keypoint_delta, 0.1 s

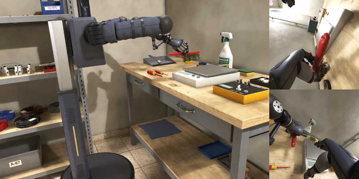R 174 129 1412, 34 94 1, 94 -34 3, 96, tips 15 -12 123, 21 106 124, 4 106 125, -13 107 122, -28 104 102. L 348 216 1559, 64 75 16, -46 21 86, 30, tips 17 -24 124, 23 -69 126, 5 -68 125, -12 -58 121, -28 -64 109. Camera 1254, -2 29 96, 100 6 0

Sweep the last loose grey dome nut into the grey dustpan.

R500500500 L533500451512495484501496512t503460483i497527490m500515493r500499500l500500500
